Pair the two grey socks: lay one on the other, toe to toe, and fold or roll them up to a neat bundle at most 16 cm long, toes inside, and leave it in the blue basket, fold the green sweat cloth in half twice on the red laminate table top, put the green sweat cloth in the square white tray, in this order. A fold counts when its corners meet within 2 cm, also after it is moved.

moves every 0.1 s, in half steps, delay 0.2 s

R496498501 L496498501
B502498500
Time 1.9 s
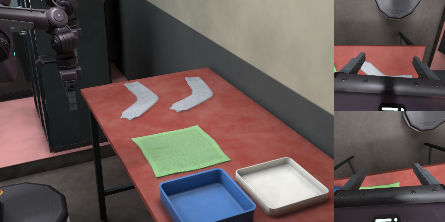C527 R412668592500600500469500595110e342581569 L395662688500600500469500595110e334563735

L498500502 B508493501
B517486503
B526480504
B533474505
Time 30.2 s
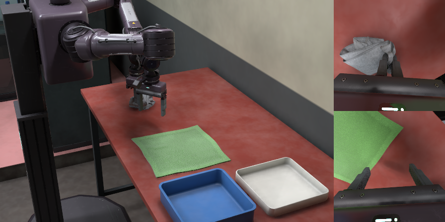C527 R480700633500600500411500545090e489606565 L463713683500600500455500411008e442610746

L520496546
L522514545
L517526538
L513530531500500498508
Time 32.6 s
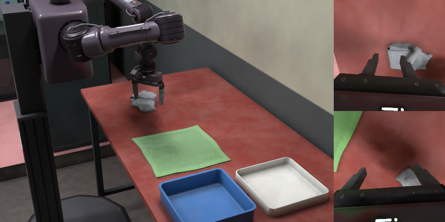C527 R475701662500600500411500545109e497604598 L469698723501600500547499412049e416602768

R485502572 L488484555500410500500e465490512
R485504570 L488484555500410500500e465500514
R487506571 L486486556500412502500e465506514
R487504569 L488488555500414502497e470504511
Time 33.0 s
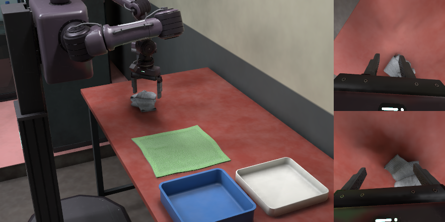C527 R472701679500600500411500545109e496605615 L467694736501600499592499461043e407600772

R487506559 L489490547502424500500e477496506
R492508545 L492492535502440500500e483490503
R496504522 L495494517500466500500
R497500504
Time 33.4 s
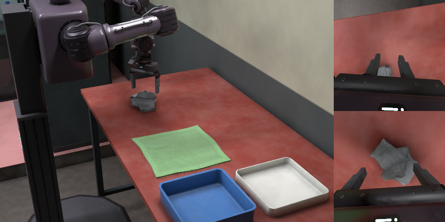C527 R469703694500600500411500545109e492607629 L465692748501600500597500524040e399600774

hold
hold
hold
hold
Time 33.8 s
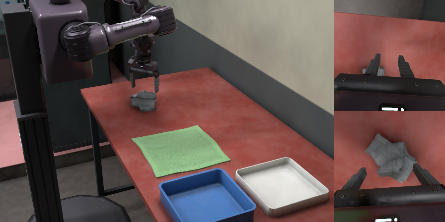C527 R469704697500600500411500545109e491607632 L464691750501600499592500538040e398600774

R500498498
L499498496
hold
hold
hold
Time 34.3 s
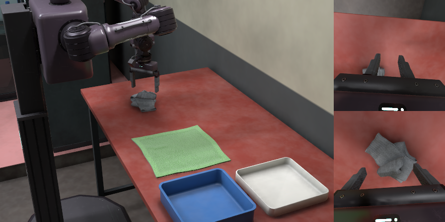C527 R469703697500600500411500545109e491607632 L464691750501600499592500538040e398600774

R501502504500472500483
R504502509500442500464
R508504512500424500500
R508504514500416500460e484476521
